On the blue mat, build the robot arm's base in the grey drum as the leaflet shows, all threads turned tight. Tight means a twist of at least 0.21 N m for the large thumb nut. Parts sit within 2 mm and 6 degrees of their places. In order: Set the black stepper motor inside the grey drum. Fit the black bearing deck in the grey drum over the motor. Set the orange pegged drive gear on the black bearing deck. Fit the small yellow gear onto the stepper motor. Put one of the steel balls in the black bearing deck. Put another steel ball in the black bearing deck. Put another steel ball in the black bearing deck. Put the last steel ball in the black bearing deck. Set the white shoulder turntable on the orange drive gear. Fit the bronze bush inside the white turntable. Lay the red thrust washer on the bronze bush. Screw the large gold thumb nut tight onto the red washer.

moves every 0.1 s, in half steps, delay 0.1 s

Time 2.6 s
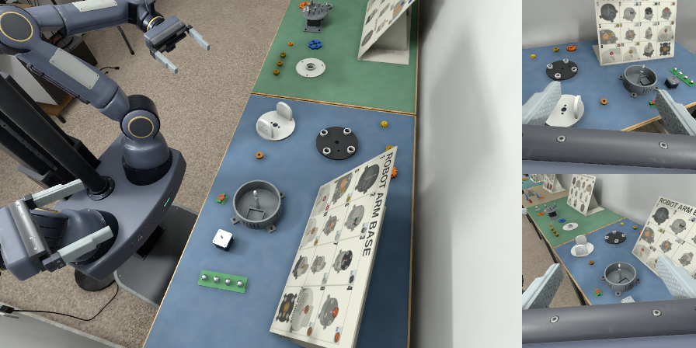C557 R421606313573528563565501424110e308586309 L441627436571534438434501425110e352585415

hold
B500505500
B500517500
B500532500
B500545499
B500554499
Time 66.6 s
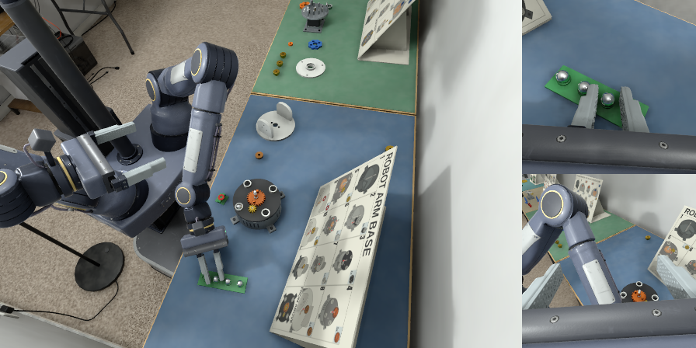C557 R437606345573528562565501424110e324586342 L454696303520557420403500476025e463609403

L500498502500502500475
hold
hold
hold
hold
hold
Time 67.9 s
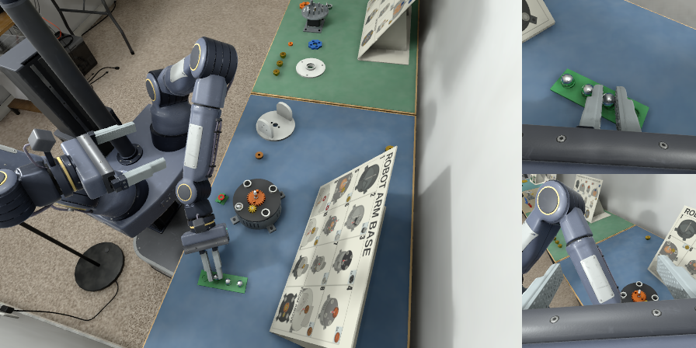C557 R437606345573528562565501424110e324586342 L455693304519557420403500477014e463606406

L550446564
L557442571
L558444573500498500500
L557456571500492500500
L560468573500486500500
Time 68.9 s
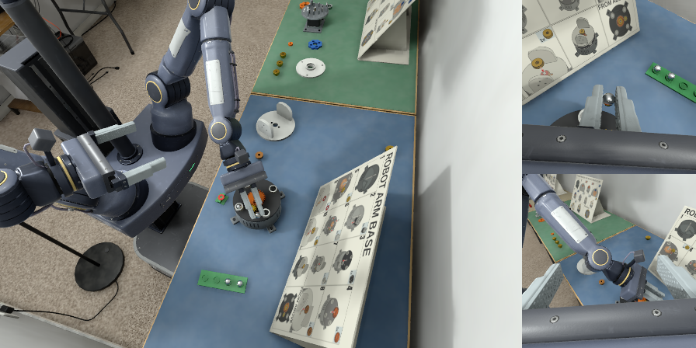C557 R437606346573528562565501424110e324586342 L484676339531557424408500462014e463591443

L509520515e522516508
L501514506e514512501
L500508502e508508499
Le504504497
hold
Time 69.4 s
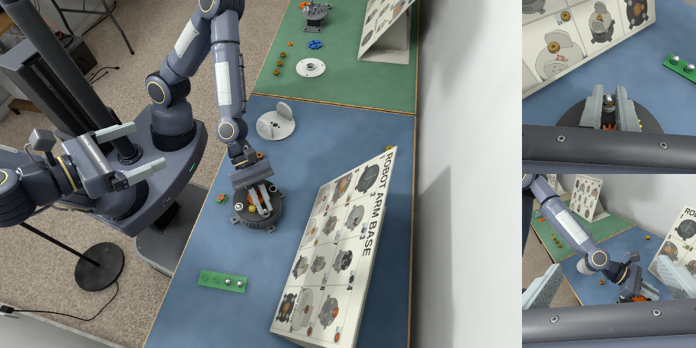C557 R438606346573528562565501424110e324587342 L488681343533557425408500460014e467595445

hold
hold
L498498502500500500510
L498498502500500500508
hold
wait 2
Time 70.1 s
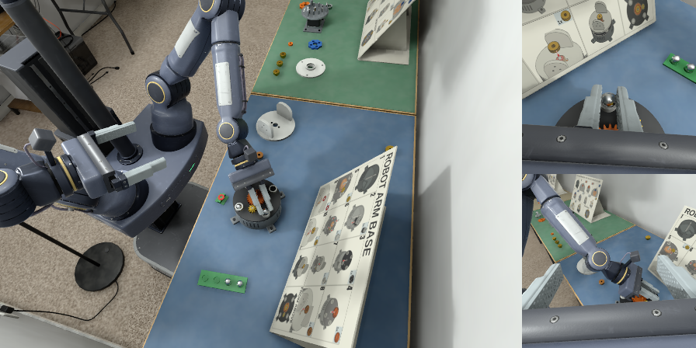C557 R437606346573528562565501424110e324586342 L488681343533557425408500460022e467595445

hold
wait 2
R496504491498504500500 L497494505
R495510474498510502500 L495486505
R494518454497520505500 L488478500
R492526434495526507500 L478474492
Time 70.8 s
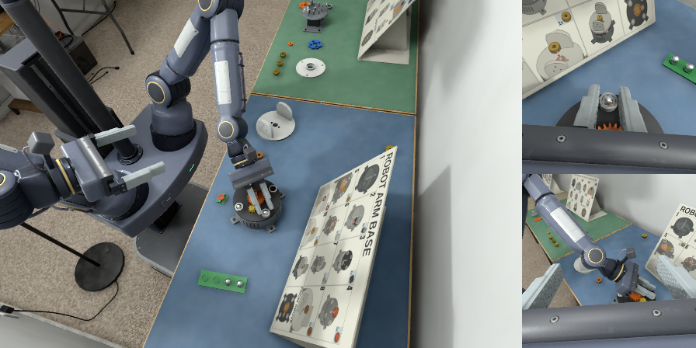C557 R437607343575529560562501422110e323586343 L487680343533557425408500460022e466594446

R488532421495530507500 L462474470
R489536413495534507500 L450476446
R489536413495534509500 L441482429498500498500
R488538411496536511500 L435492420e472496420
R486538411496536511500 L433508419
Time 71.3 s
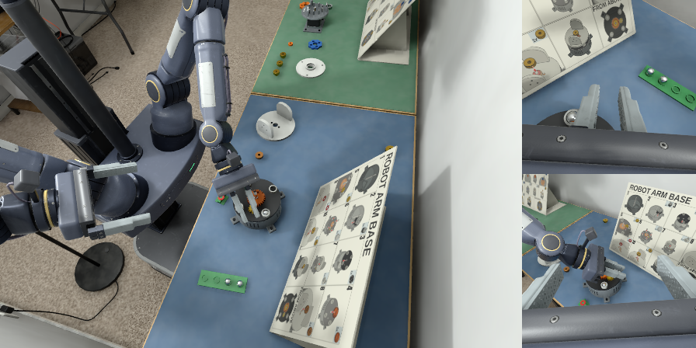C557 R435616322586537536538501408110e323586348 L477674333533556424408500460022e459590436

R486538411496536511500 L435522422500502500503
R486536411496536511500 L441538431
R487534413497534509500 L451544442
R486534419497532509500 L464536458
R487532425499530508500 L475524472
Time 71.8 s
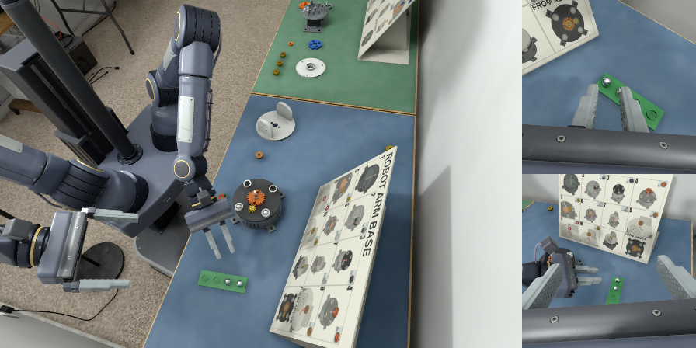C557 R432626298589545507507501400110e327584350 L462681313533556424408500460025e456595414

R488522445499524506500 L488510488
R492512469499514504500
R496504489
R498500498500502502500 L499498504
R498498502500502500500
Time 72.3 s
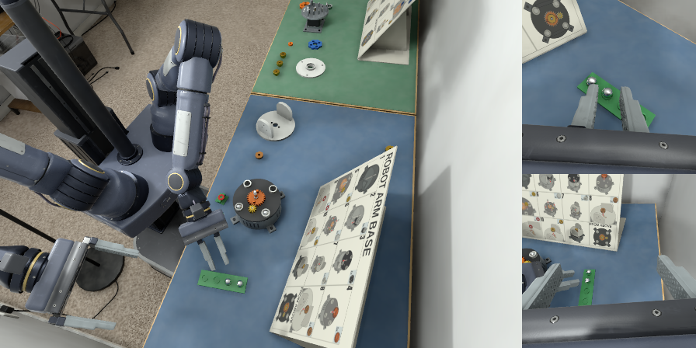C557 R430632285586550491490500401110e331582349 L459685309533556424408500460025e456598408

hold
hold
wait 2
R499496504
R499496506
hold
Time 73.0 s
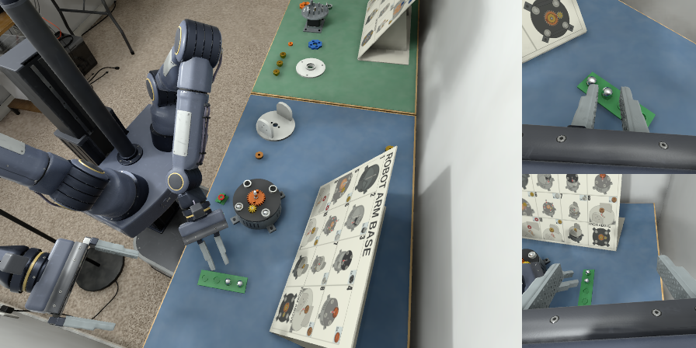C557 R430632285586550490489500401110e331582349 L458685309533556424408500461025e456598408

hold
hold
L503508493
L507518484
L512532476
L512538474500498498500
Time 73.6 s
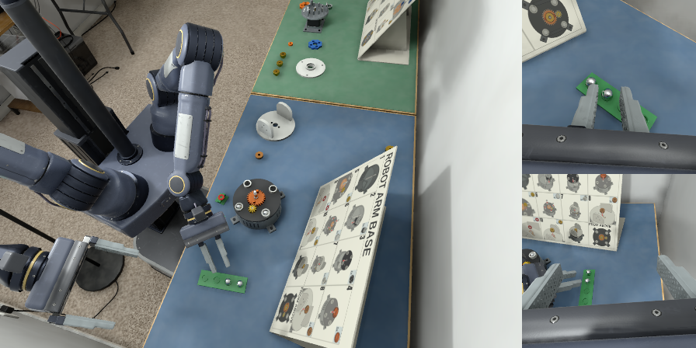C557 R430632285586550490489500401110e331582349 L459687307533556424408500460025e457600406

L510536478
L505526485
R499496504 L503516493
L500510498
L500504500
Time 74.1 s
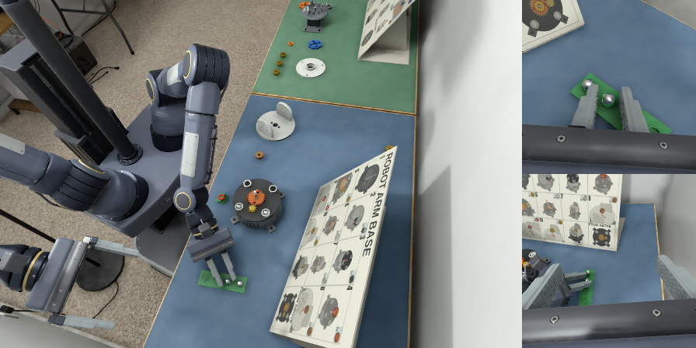C557 R430632285586550490489500401110e331582349 L462695302534556424409501460025e459608400

hold
hold
L500498502500500500475
hold
hold
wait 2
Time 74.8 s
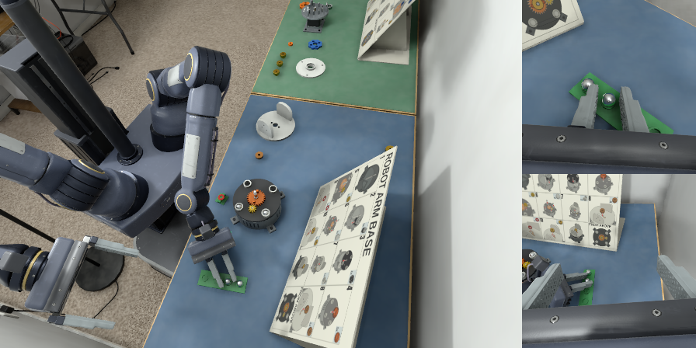C557 R430631285586550490489500401110e331582349 L462696301534556424408501460025e460609399

hold
hold
hold
L499490504
L502480510
L510464523500498500500
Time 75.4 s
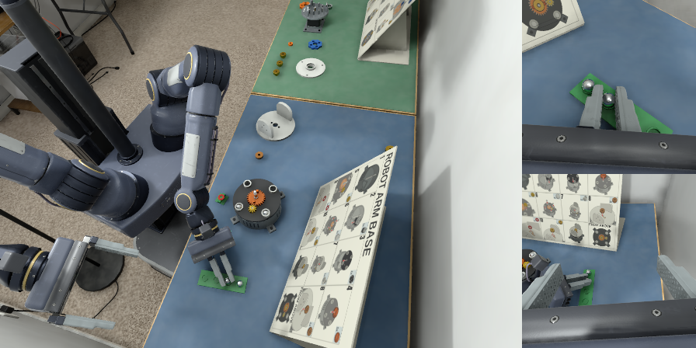C557 R430631285586550490489500401110e331582349 L462695302534556424409500460014e460608400

L519450539500496500500
L529438558500494500500
L537434571500494500500e485438578
L540438578500494500500
L541446582500492500500
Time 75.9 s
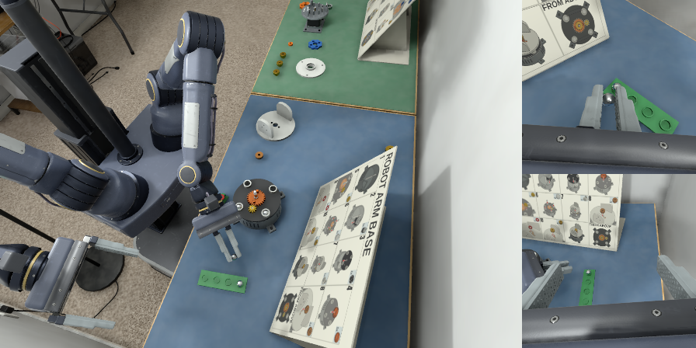C557 R430631285586550491489500401110e331582349 L469681315537556426410500456014e458597413

L544462588500492500500
L549478593500492500500
L550494597500494500500
L550502599500492500500
L550510601500492500500
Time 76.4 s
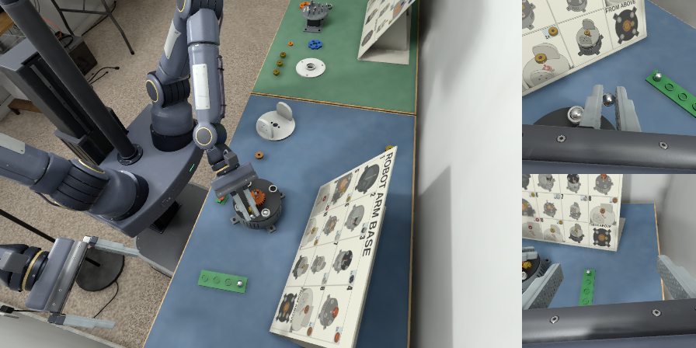C557 R430631285586550491489500401110e331582349 L481674339542556428413500450014e457588436

L548514597500492500500
L541518582500494500500
L534518567500496500500
L521518541
L510518521500498500500
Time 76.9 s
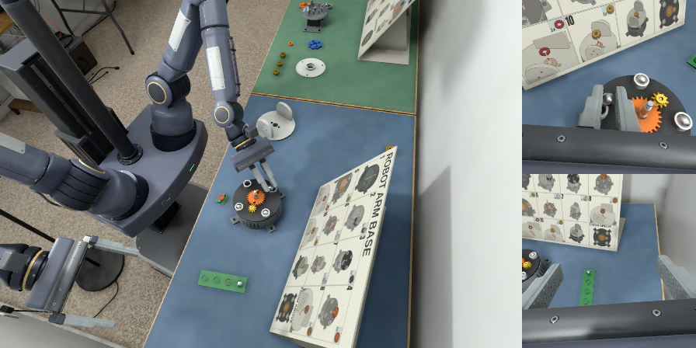C557 R430631285586550490489500401110e331582349 L492679360545556431416500445014e459589454

L503514508
L500508502
hold
hold
L498498502
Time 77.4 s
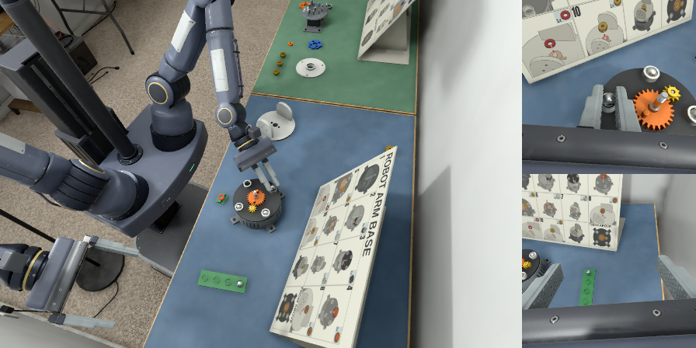C557 R430631285586550490489500401110e331582349 L493681361546556431417500445014e462591455

hold
L498498502500500500510
L498498500500500500508
hold
hold
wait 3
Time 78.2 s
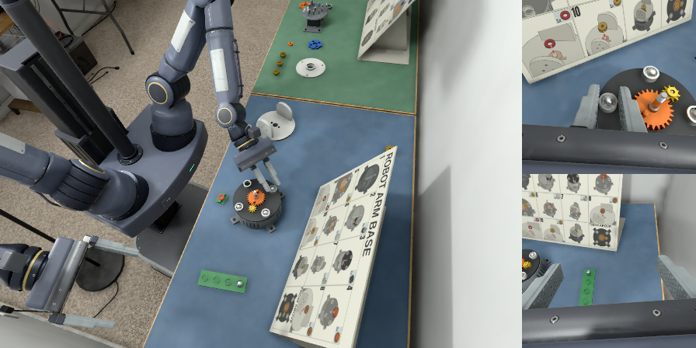C557 R430631285586550490489500401110e331582349 L493681361546556431417500445022e462591455

hold
R505510507500500502495 L497494505
R517526513500500502481 L495488509
R532550521501500504500 L497482517
R543570527501500504472 L497476529500498500500
R550582530501500506500 L502472548500494500500
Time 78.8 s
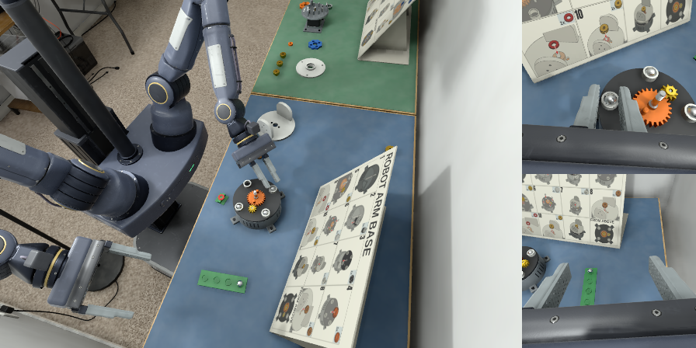C557 R435639288585552491489500401084e333581347 L493679364546556431417500445022e460590457

R554588531499500506482 L508472570500492500500
R556590531499500506500 L513474587500490500500
R554588531501500506483 L516476593498490500500
R547578526501500506500 L517480584498490500500
R538564522499500506500 L515484573500492500500e440486531
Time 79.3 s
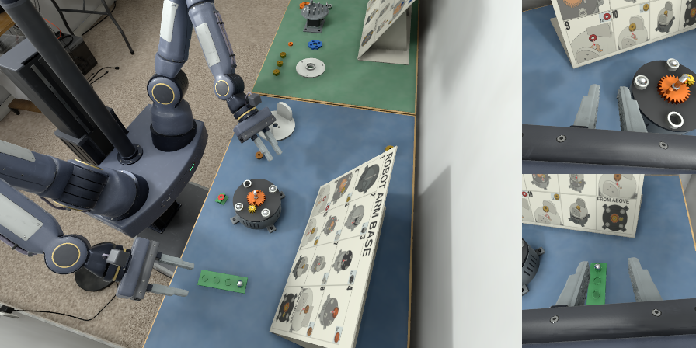C557 R450662296582557491489500401044e348579334 L496672384551556435421499438022e445584471

R534558518499500504486 L512484565500492498500
R525544516500500502500 L509488549
R516528511 L506492533500496500500
R512520508500500500500 L504494524
R511518506500500502500 L502494520500498500500
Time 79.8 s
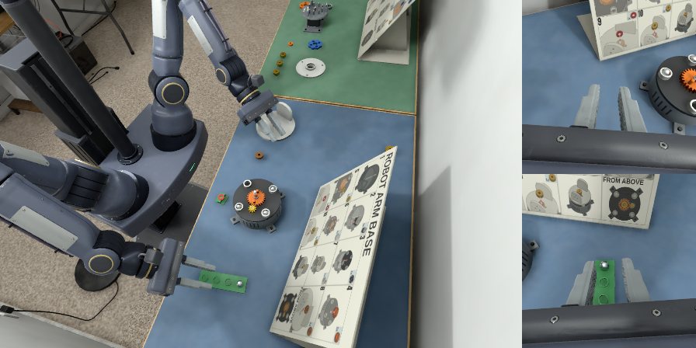C557 R457675300580559491489500401030e365579327 L499669397555555437425500434022e432582477

R512520508 L502494524500496500500
R512520508 L503494526
R512520508500500502500 L502494524500498500500
R514520508498500502494 L505492526500498500500
R516526509 L505490530500496500500
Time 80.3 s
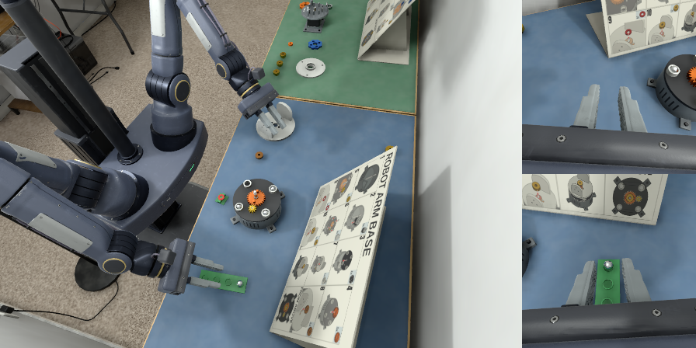C557 R461680301579561492489500401030e372580325 L500668402556556439426500432022e429583482

R512522510 L505492526
R505510505
hold
L498498500
hold
hold
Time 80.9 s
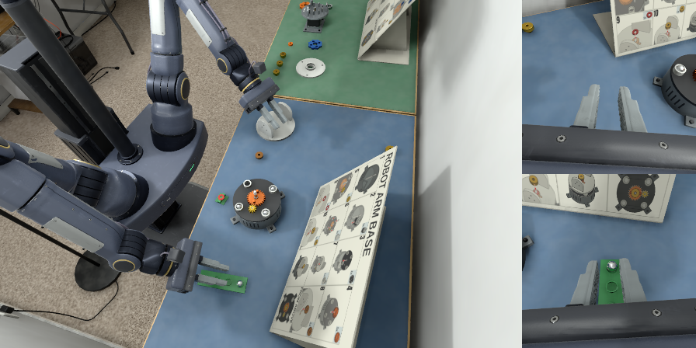C557 R463684303579561491489499401024e379582324 L501667406557556440427500431022e426585486

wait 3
R498500498 L496500499
hold
R498498498
hold
hold
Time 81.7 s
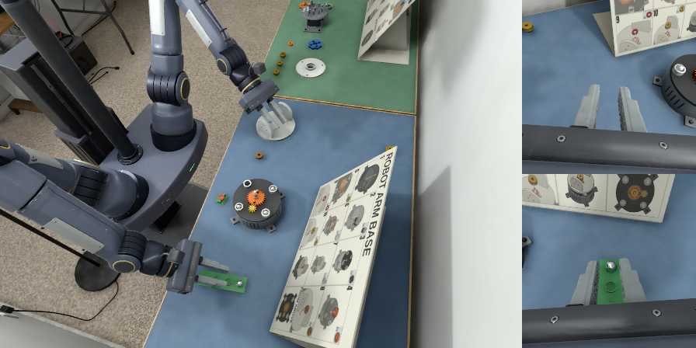C557 R463684302579561491489499401024e379582324 L500667406557556440427500431022e426585486

R506508499
R514520500502500502500
R524534498
R530540495500502500500
R524540496
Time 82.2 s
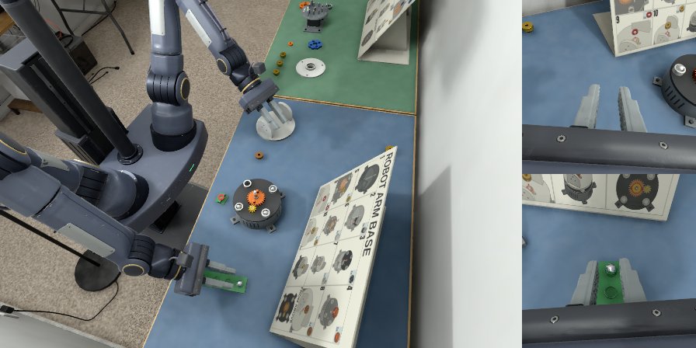C557 R467690302578562492489501401024e385584322 L500667406557556440427500431022e426585486

R516530499
R506518499
R502510500
hold
R500500500
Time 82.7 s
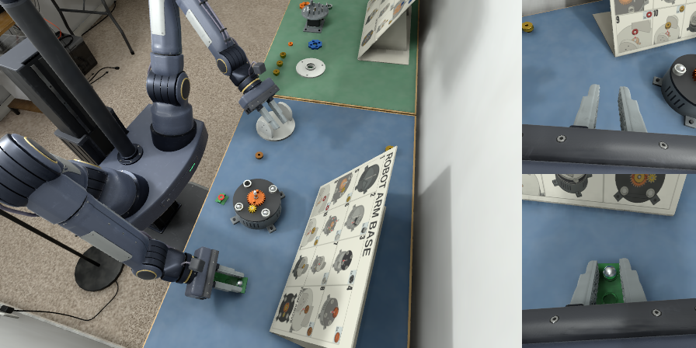C557 R470696301578561491489500401024e396588321 L500667406557556440427500431022e426585486

hold
R498498500500500500476
hold
hold
hold
hold
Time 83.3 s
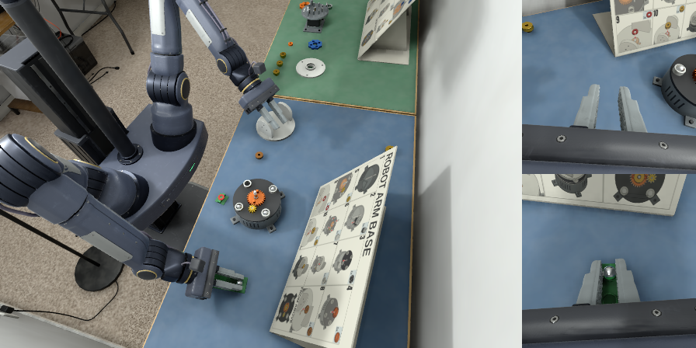C557 R470696301578561491489500401014e396588321 L500667406557556440427500431022e426585486

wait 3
R498492502
R497484509500498500500
R501470526500496500500
R502460546500492500500
R504456570500490500500
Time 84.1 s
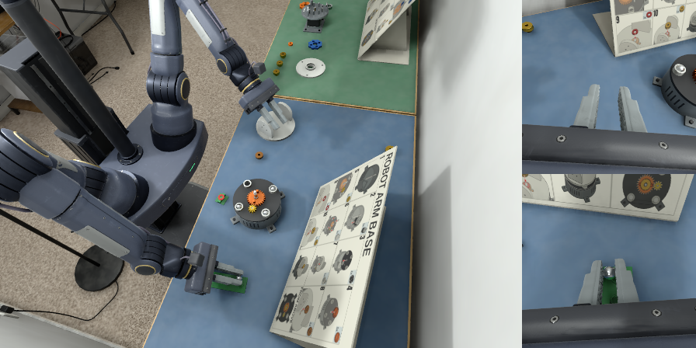C557 R471692305579561493490500400014e393586322 L500667406557556440427500431022e426585486

R506454588500486500500
R507454596500484500500
R505452599500484500500
R505456599500484500500
R506458601500484500500
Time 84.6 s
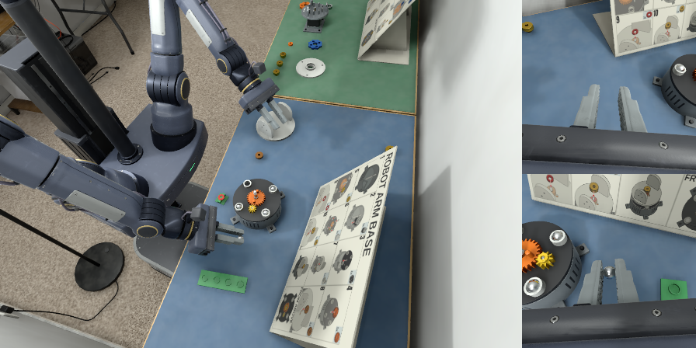C557 R472680329579562503503500400014e383580330 L500667406557556440427500431022e426585486

R506468601500484500500
R506478604502484500500e502488548
R507496606502484500500e522490567
R506508603500486500500e535494581
R503518587500488498500e539498582
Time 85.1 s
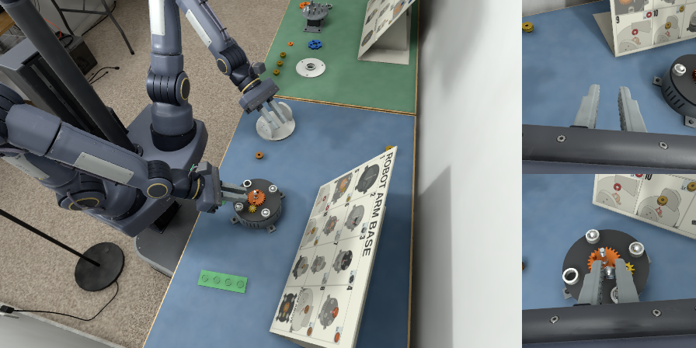C557 R474675356577562514518500402014e381576342 L500667406557556440427500431022e426585486

R501524565500490498500e539504568
R501524538e534508545
R501520516500496500500e525506524
R499514506e519506513
R498508500
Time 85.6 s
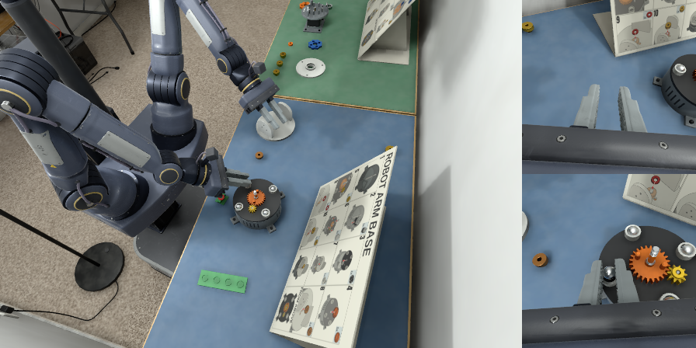C557 R475681368576562519524500403014e390577358 L501667406557556440427500431022e426585486

hold
hold
hold
R498498500500500500510
R498498500500500500508
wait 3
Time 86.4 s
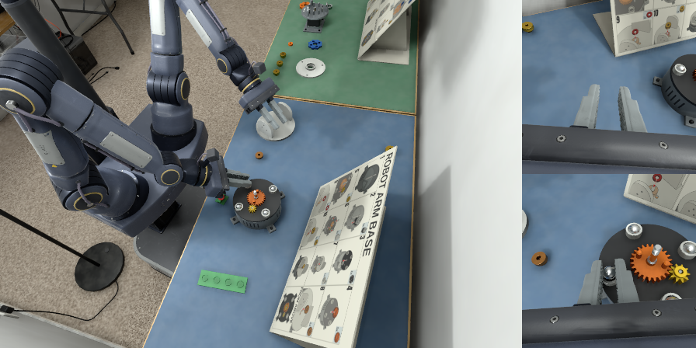C557 R475681368576562519524500403016e391577359 L501667406557556440427500431022e426585486

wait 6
R496500499
hold
hold
hold
R496494499 L497502517502498500500
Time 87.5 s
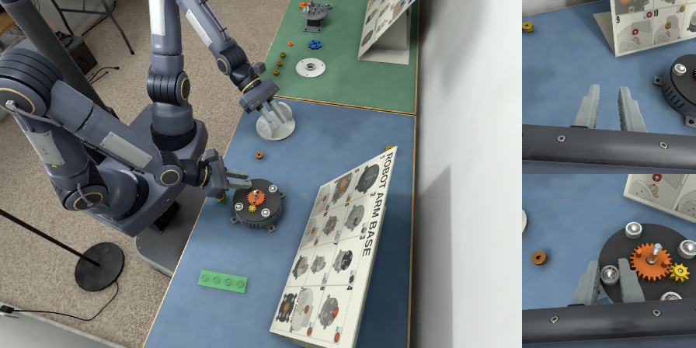C557 R475681368576562519524500403022e391577359 L501667406557556440427500431022e426585486

R493486497 L496508537502498502503
R486478488500502500500 L496516568503496504500
R479474475500504500500 L495520588505496503505
R473474452500508500500 L495524600507494505500e450550574
R467478429500512500500 L494526605505494505500e443552567
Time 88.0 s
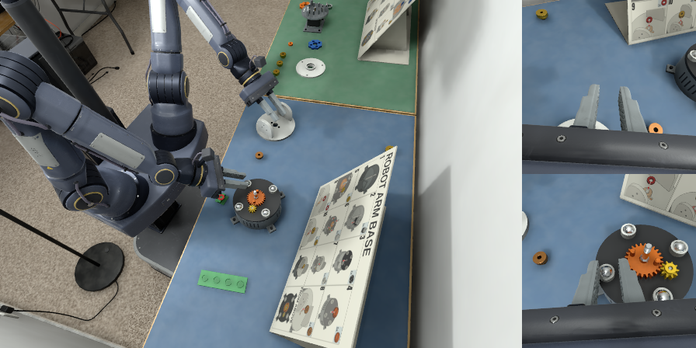C557 R473677366577562518523500403022e385576355 L500670419557558442429500429027e421591498

R468482424500514500500 L493522589505496505500e448558564
R472488432500514500500 L495516572505498503500e459574568
R476490431500512500500 L500516567505496503503e464590569
R471488418500514500500 L500514557505496503500e469586556
R464484403500518500500 L499510543505496503500e477570541
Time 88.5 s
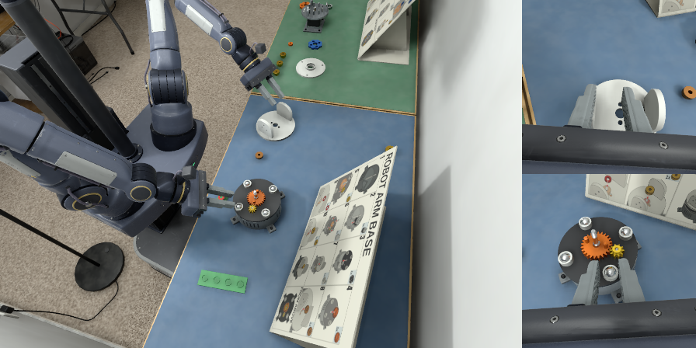C557 R466673347578562509512500401022e372575343 L499676442557562446432500427030e408610517

R461482397500518500500 L498504523
R461484397500518500500 L497502509
R464484399500518500500 L498500500
R467486408500518500500
R475488429500514500500
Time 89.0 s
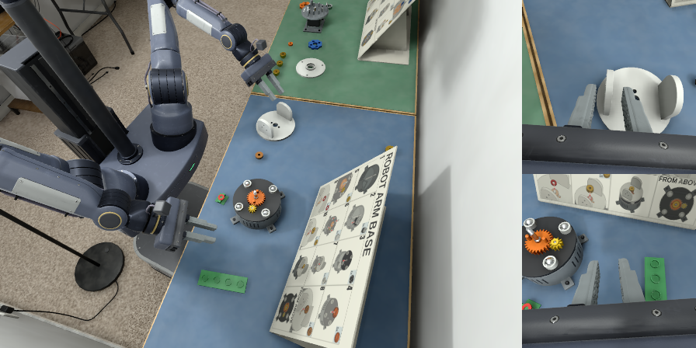C557 R456669321579562497496500400022e355578332 L499678448557564449433500426030e405620523

R481492453500508500500
R490494477
R497496492
hold
R500500500
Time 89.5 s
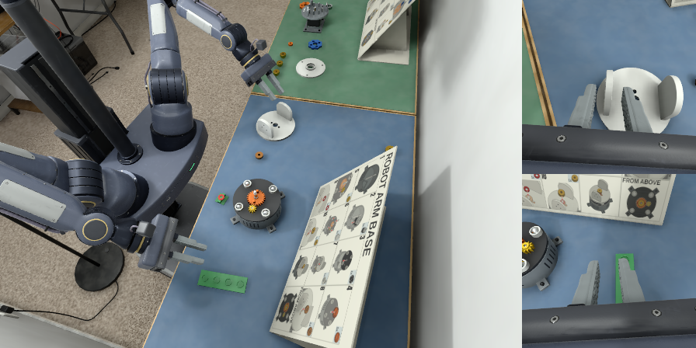C557 R452667311578561492489500401022e350580331 L499678448557564449433500426030e405620522

hold
hold
hold
R500500500 L500498498
hold
hold
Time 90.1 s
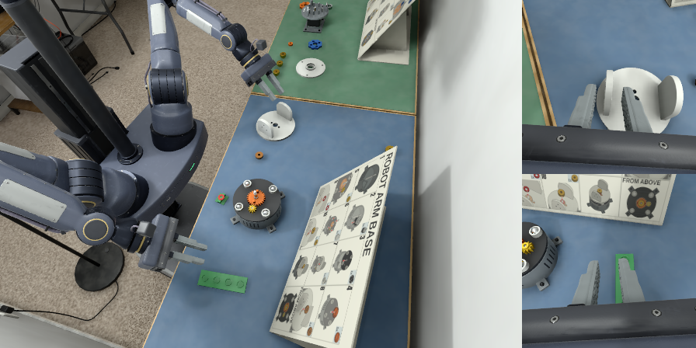C557 R453668311578562492489500401022e350579331 L499678448557564449433500426030e405620522

L500498500
hold
L502504498
L506514491e519480491
L513526483498500500500e539460479
L519538478498502500500e558450471
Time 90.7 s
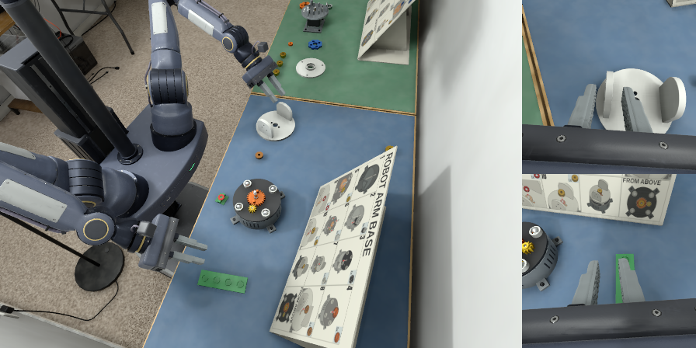C557 R453668311578562492489500401022e350580331 L500680447557564449433500426030e407618522

L521542480e566456470
L516534487e553470476
L509524492
L503516495
L502508498
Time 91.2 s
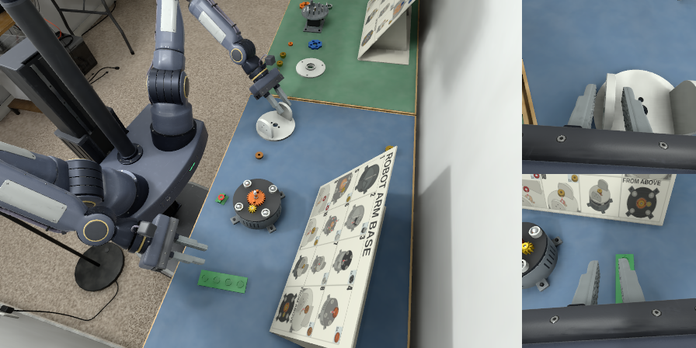C557 R453668311578562492489500401022e351579331 L505689443556564448432499427030e421609516

L500502498
hold
hold
L498498500500500500470
hold
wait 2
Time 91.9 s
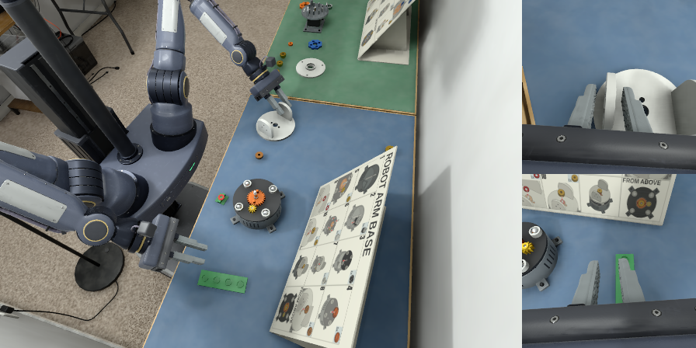C557 R453668311578562492489500401022e351579331 L505690443556564448432499427029e422608515

hold
hold
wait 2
L497492496
L496482491500502500500
L495470472500510500500e499492492
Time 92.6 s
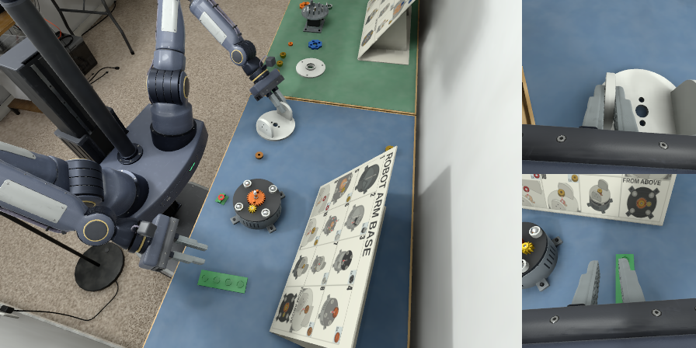C557 R453668311578562492489500401022e351579331 L505689442556564448432500427010e422608515

L493460450500518500500e508490490
L488452423500526500500
L486450407498532500500
L484450401498536500500
L484450399498536498500
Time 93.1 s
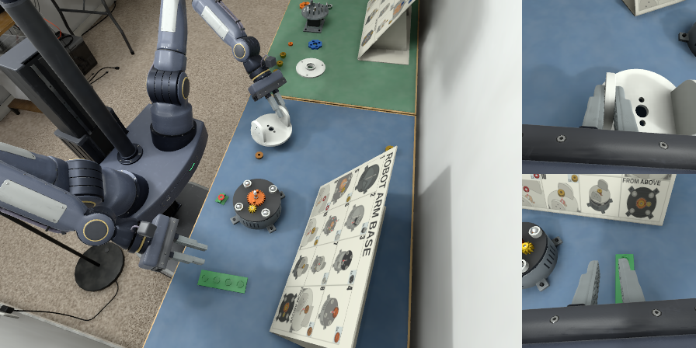C557 R453668310578562492489500401022e350579331 L503678425544564437418499443010e426606512

L484450397500536498500e568508482
L484452399500536500500e575512477
L483452402498534500500e576514472
L483452402498534500500e581516463
L482460400500536500500e587518454
